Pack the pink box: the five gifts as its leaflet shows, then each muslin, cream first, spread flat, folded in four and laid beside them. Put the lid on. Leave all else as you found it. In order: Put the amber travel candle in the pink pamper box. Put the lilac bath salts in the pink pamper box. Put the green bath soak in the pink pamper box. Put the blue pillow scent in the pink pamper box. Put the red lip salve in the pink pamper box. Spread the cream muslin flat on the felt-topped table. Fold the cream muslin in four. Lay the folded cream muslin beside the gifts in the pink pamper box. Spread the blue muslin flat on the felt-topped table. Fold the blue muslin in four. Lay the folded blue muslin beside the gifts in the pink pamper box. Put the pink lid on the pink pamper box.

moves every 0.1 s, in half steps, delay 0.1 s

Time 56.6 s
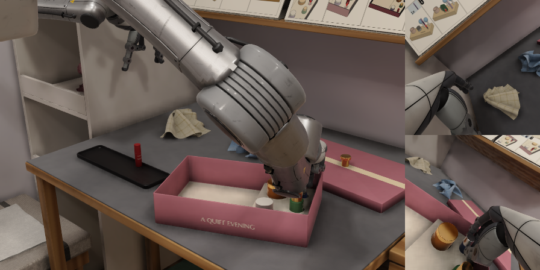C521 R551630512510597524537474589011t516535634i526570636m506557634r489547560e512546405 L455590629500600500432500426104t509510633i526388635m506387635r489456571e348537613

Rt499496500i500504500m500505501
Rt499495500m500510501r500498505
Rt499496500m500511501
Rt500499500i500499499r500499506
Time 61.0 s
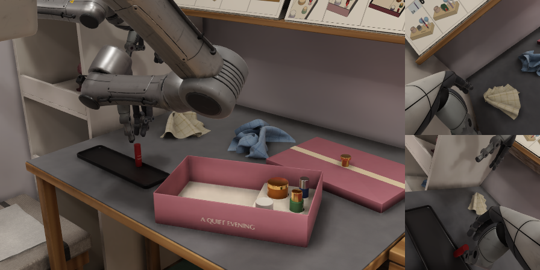C521 R454622570500600500538500593028t515529634i526574635m507573635r489543571e502562479 L455590630500600500432500426104t509510633i526388635m506387635r489456571e348537613

R503544495
R501528496
hold
hold
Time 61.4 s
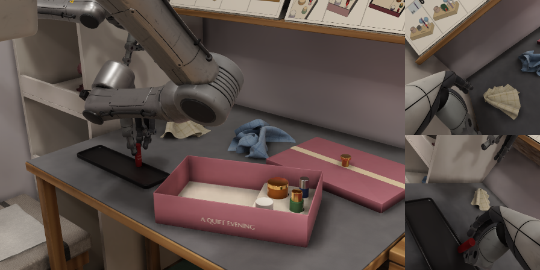C521 R455629569500600500538500593028t515529634i526574635m507573635r489543571e500565477 L455590630500600500432500426104t509510633i526388635m506387635r489456571e348537613

Rt500501500i500499500m500498500
Rt501504500i500496500m500495500
Rm500495500
Rt501504500i500496500m500495500
Rt500503500i500496500m500495500
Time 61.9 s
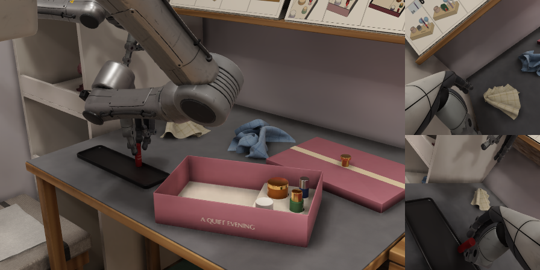C521 R455629569500600500538500593021t516532634i526570635m507569635r489543571e500565477 L455590630500600500432500426104t509510633i526388635m506387635r489456571e348537613

Rt500503500i500496500m500495500
Rt500503500i500496500m500495500
Rt501503500i500495500m500495500
Rt501503500i500495500m500495500
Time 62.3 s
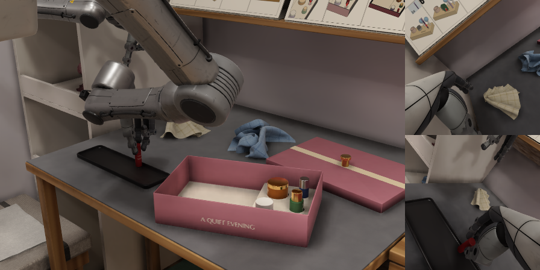C521 R455629569500600500538500593012t516535634i526565635m506563636r489543571e500565477 L455590630500600500432500426104t509510633i526388635m506387635r489456571e348537613

Rt500499500i500495500m500494500
Rt500503499i499499499m500499499
Rt501508498i499498499m500498498r500500498
Rt501514496i499498498m500498497r500500497
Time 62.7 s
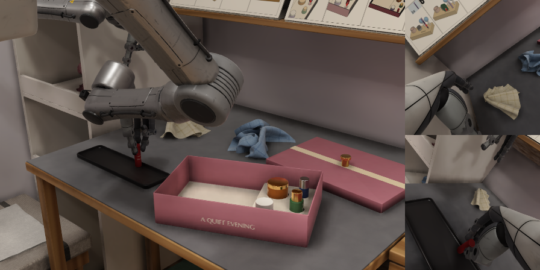C521 R455629569500600500538500593010t516534634i526563635m507560636r489543571e500565477 L455590630500600500432500426104t509510633i526388635m506387635r489456571e348537613

Rt501512497i499496499m500496498r500500497
R499492498t501510497i499494498m500495498r500500497e508492506
R499454498t500509497m500494498r500500497e520482511
R501414498t500509498r500500497e528472513
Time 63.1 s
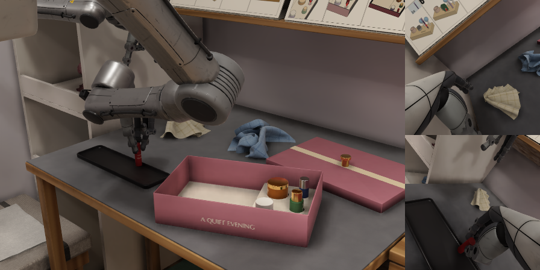C521 R455628569500600500538500593008t516538634i526564635m507561635r489543567e500565477 L455590630500600500432500426104t509510633i526388635m506387635r489456571e348537613

R508394490500498500500t501510497i498493498r500501497e537466509
R519402478500496500500t501512496m499494497r500501497e545462498
R544436453500490500500t501512496r500501497e561458463
R567470431498484501500t501512496r500501497
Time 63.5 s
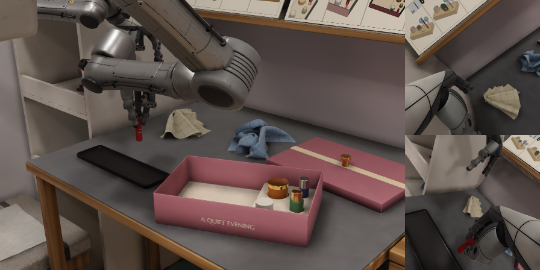C521 R457609566500600501536499593008t516537634i526564636m507560635r489544563e508558478 L455590630500600500432500426104t509510633i526388635m506387635r489456571e348537613

R580490419498480501500t501511497
R583496416500480500500t500511497m500495498r500501499e567442395
R581498416500482500500t500511497r500502499e562434397
R581500416498482501500t500511497e553428397
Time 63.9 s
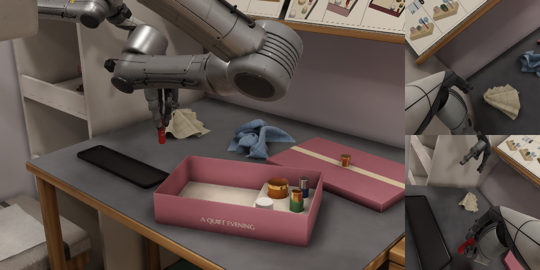C521 R474607550501600500523499597008t516537634i525564636m506560635r489546561e522548459 L455590629500600500432500426104t509510633i526388635m506387635r489456571e348537613

R579500417499480502500t500512497e543424398
R580498419501480502500t500512496e536418402
R580498419500482500500t500512496
R580498419500482500500t500511496
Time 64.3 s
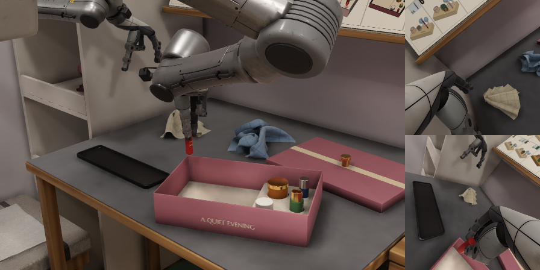C521 R491607534500600500509500600008t516538634i525564636m507560635r489547560e532533438 L455590629500600500432500426104t509510633i526388635m506387635r489456571e348537613

R581498416500482500500t500511496
R581498416499482502500t500511496
R580498419498482501500t500511497
R580498421500482500500t500511497
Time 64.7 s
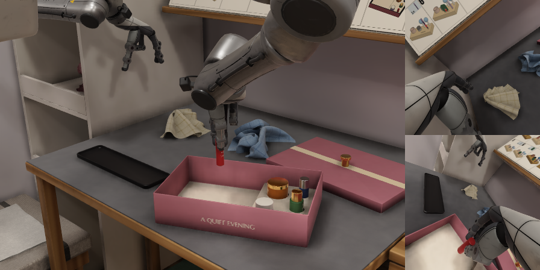C521 R508606517500600500495500600008t516537634i525564636m507560635r489547560e534516420 L455590629500600500432500426104t509510633i526388635m506387635r489456571e348537613

R579500421500482500500t500511497
R580500419500482500500t500511497
R580498419500480500500t500511497
R578500419498480501500t500511497
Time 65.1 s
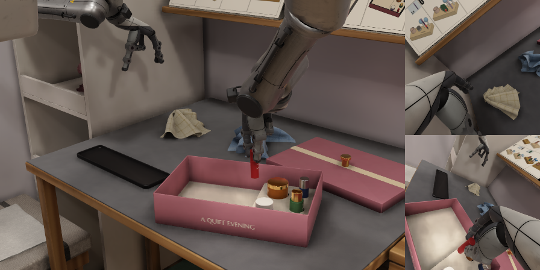C521 R526607500500600501482500598008t516537634i525564636m507560635r489547560e534500411 L455590629500600500432500426104t509510633i526388635m506387635r489456571e348537613

R573510425498482501500t499511497
R566526435498484501500t499511496e509486518 Le506500500
R541552458t499511496e507528519
R513570480t499511496e505554517
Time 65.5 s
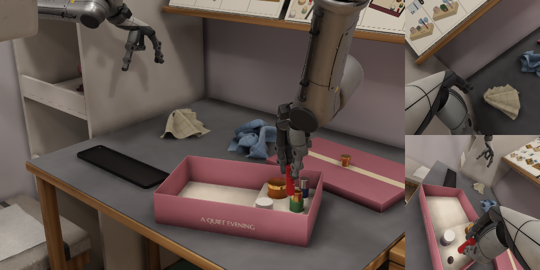C521 R541610486500600500470500595008t516537634i525564636m507560635r489547560e535491412 L455590629500600500432500426104t509510633i526388635m506387635r489456571e348537613

R499550496t499511497
R496518501t499511497
R496500501t499511497
Rt499511497
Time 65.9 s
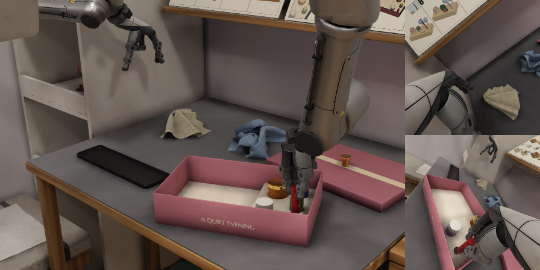C521 R542619484500600500469500595008t516537634i525564636m507560635r489547560e535498414 L455590629500600500432500426104t509510633i526388635m506387635r489456571e348537613

R496500499t499511497
R494510502t499511497
R493522504t499511496
R493530504t499511496
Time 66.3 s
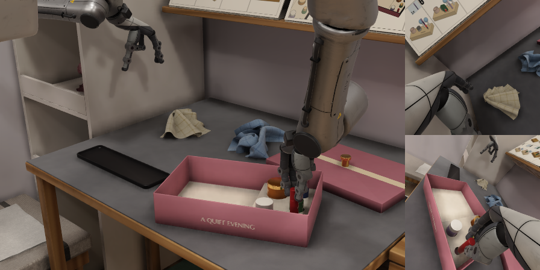C521 R541621484500600500470500595008t516537634i525564636m507560635r489547560e535499414 L455590629500600500432500426104t509510633i526388635m506387635r489456571e348537613

R496532501t499511496
R498532499t499511497
R496528501t499511497m500496498
R496516499t498511497
